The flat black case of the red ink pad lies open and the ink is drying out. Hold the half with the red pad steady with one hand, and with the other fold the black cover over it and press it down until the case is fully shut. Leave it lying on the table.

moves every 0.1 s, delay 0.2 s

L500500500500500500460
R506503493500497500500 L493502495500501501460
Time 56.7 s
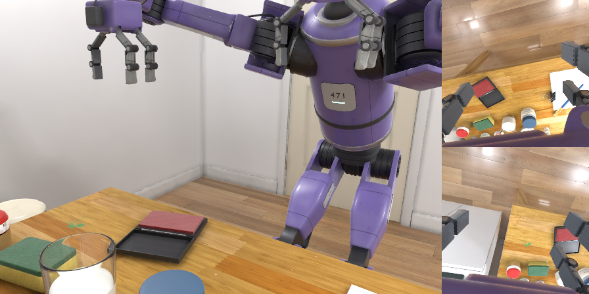C515 R441519455500600500583500444128e445472538 L538508405500600500583500444128e618461381

R515507481500492500500 L481505489499504504460
R522512471500489500500 L472508483498505505500
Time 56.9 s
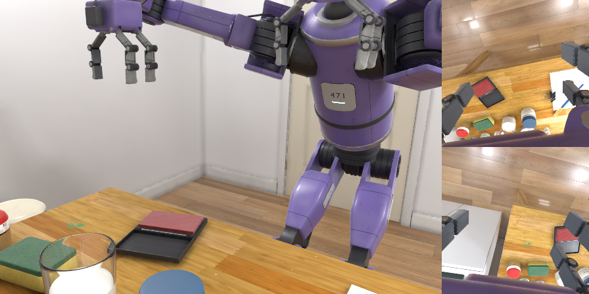C515 R441519455500600500583500445128e445472538 L538508405500600500583500444128e618461381

R526516467500488500500 L467511479498505506500
R527519467500488500500 L465513478498505506460e482507497
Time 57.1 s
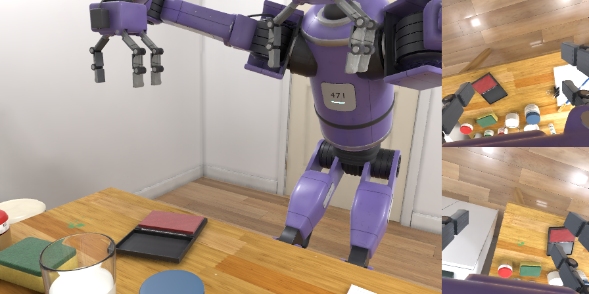C515 R445521450500600500587500451128e444472535 L533510402496600499581502441123e616462380

R527522467500489500500 L465514479498505506460
R527524467499489500500e498501466 L466515480498505506460
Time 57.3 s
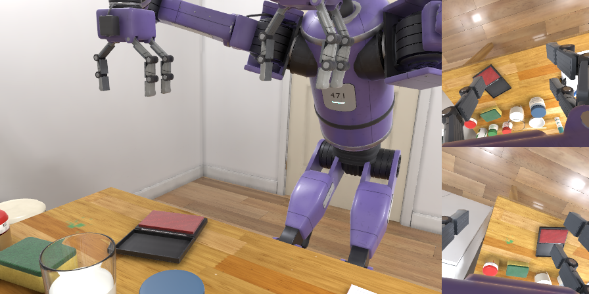C515 R451525442500600500591500460128e443472528 L525512397493600498578505438088e612464379

R526526468499488500500 L466516479498505506460
R525527470499488500500 L466518479498505506474
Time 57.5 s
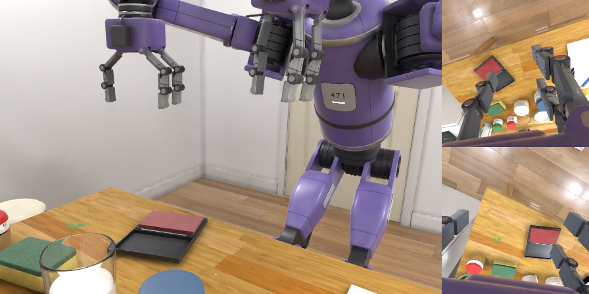C515 R457531435500600501595501467128e442473520 L518515392489599498576507435051e608466379

R523530471499488499500 L466519480498505507500
R522531472500488499500 L467520481498505507500
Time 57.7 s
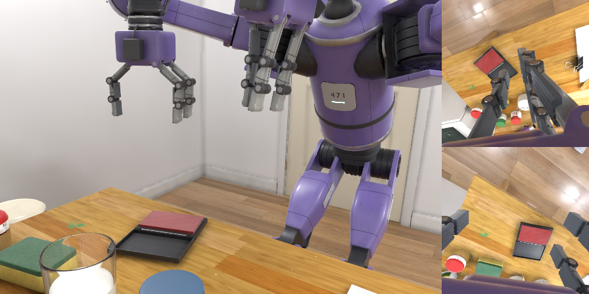C515 R463536428499600501597501477128e442473512 L510519387485599497573509432016e603468378

R521533473500489500500e504511467 L468522481498505506500e485513498
R520536476499492500500e504511471 L469523481498505506500
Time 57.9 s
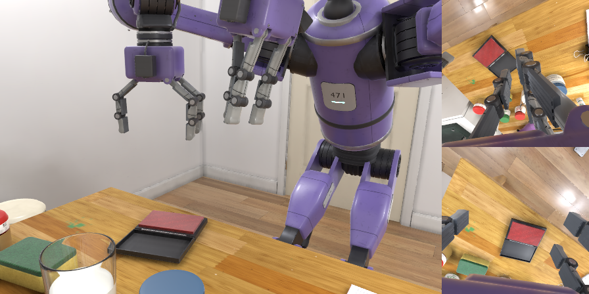C515 R469543422500600500599500486128e442476504 L503523383480598497569512429015e599472377

R517539479 L470524482498505506500
R512538484 L471526483498505506500
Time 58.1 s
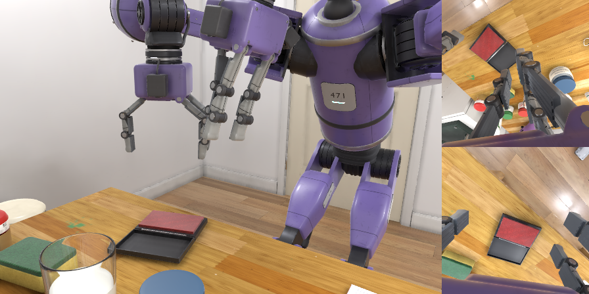C515 R473551416500600501600500494128e443478496 L496528379476597497566514426015e595475377

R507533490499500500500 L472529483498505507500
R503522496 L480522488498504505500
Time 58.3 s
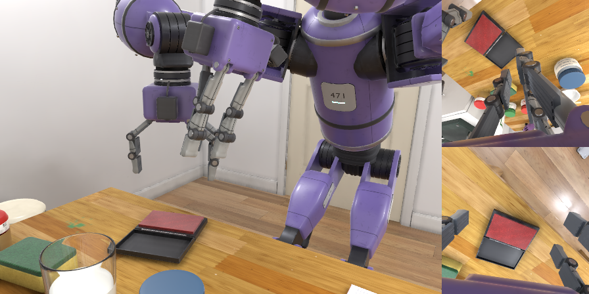C515 R477560412500600501600500495128e445482489 L489534375472596497562515423015e591478377

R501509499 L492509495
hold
